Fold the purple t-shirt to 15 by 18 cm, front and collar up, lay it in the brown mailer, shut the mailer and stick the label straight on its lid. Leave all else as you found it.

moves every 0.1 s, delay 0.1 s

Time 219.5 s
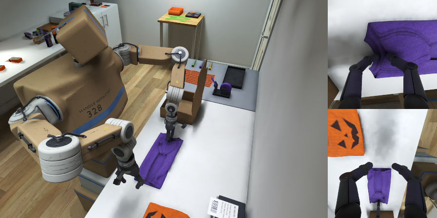C540 R465697367500600500408500540045t500469646i500531646e435604329 L508730459498600494460494408015t500516646i500485646e517626505

Lt500495500i500505500
Lt500495500i500505500
Lt500495500i500505500
Lt500495500i500505500
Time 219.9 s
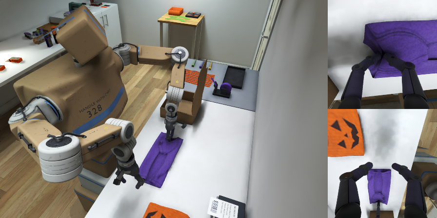C540 R465697367500600500408500540045t500469646i500531646e435604329 L508730459498600494461494408004t500510646i500490647e517626505

Lt500501500i500505500
L499501502t500501500i500507499
Li500507499
hold
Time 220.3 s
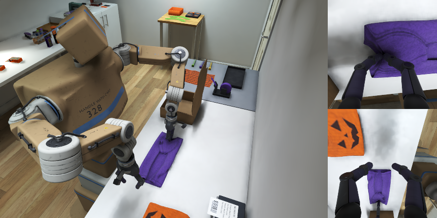C540 R465697367500600500408500540045t500469646i500531646e435604329 L508730459498600494461494408000t500510646i500493648e517626505

Lt500491496i500514493
Lt500482492i500526485
Lt500475486i500535475
L499500501i500535476
Lt500476487
L499501501
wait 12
L499497500
L499492500501500500500
L498488498
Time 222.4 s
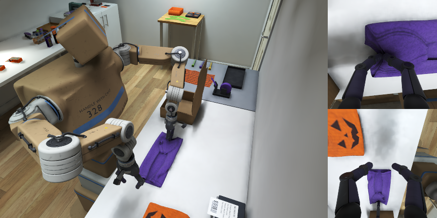C540 R465697367500600500408500540045t500469646i500531646e435604329 L508729459498600495461494408000t500509646i500494648e517626505

L497485497
L497484496501500500500
L497483496
L497482495502500500500
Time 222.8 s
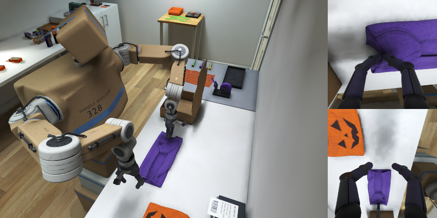C540 R465697367500600500408500540045t500469646i500531646e435604329 L507724458498600496461495408000t500509646i500494648e517623504

L497481493502500499500
L495481491502500499500
L494482491503500499500
L494482489
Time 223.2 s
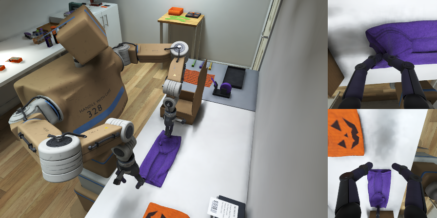C540 R465697367500600500408500540045t500469646i500531646e435604329 L506716455499600498461498408000t500509646i500494648e516618500

L494483489
L495484489
L494486488501500500500
L494487487
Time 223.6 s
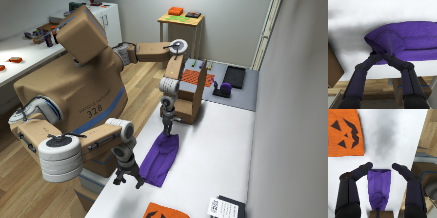C540 R465697367500600500408500540045t500469646i500531646e435604329 L504710450499600500460500408000t500509646i500494648e515613495

L494488488
L494489489
L494490489
L495492490
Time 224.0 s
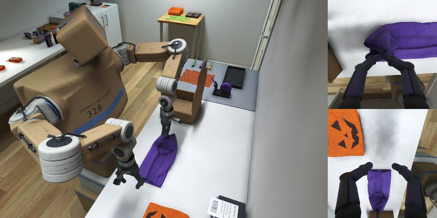C540 R465697367500600500408500540045t500469646i500531646e435604329 L502706445499600501461500408000t500509646i500494648e514610490

L496493492
L497495495
hold
hold
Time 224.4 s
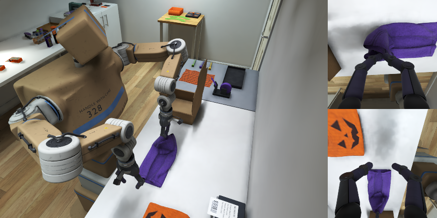C540 R465697367500600500408500540045t500469646i500531646e435604329 L501704441499600501461501408000t500509646i500494648e513609487

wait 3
L499499501
hold
hold
L499499501
B500499500
B500490500
L499499501 B500474500
